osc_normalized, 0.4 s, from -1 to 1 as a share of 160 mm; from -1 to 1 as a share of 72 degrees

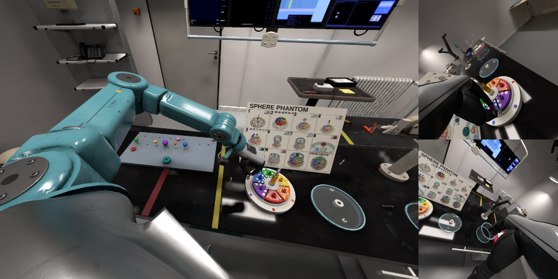R 341 -356 427, 0 0 -100, 100 0 0, 96, tips 15 -12 123, 21 106 124, 4 106 125. L 425 131 125, 2 -2 -100, -58 82 -3, 0, tips 16 -37 124, 16 -59 125, 7 -45 62. Base. Head 39 42. Camera 94 53 565, 58 47 -67, 63 -77 0

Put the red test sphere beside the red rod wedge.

[0.000, 0.000, 0.000, 0.000, 0.000, 0.000, -1.00, 0.000, 0.000, 0.000, 0.000, 0.000, 0.000, 0.000, 0.000, 0.000, 0.118, -0.502, 0.007, -0.002, -0.002, -0.172, 1.00, 0.000, 0.000, 0.000, 0.000, 0.000, 0.000, 0.000, 0.000, 0.000, 0.000, 0.000, 0.000, 0.000, 0.000]
